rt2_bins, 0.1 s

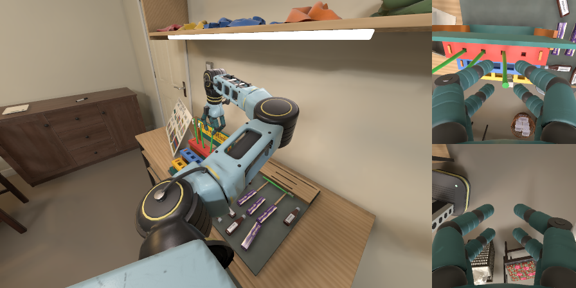R 365 -527 316, 1 -2 -100, 28 -96 2, 24, tips 19 -20 131, 19 20 131, -19 20 131, -19 -20 131. L 280 672 308, -1 14 -99, 37 -92 -13, 26, tips 18 21 131, 19 -21 131, -19 -21 131, -19 21 131. Base. Head 70 34. Camera 83 83 646, 28 78 -56, 94 -34 0

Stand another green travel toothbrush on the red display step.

0 128 128 128 128 128 128 200 128 128 128 128 128 128 128 128 128 128 128 128 128 127 128 129 130 127 197 128 128 128 128 128 128 128 128 128 128 128 128 128 128 128 128 128
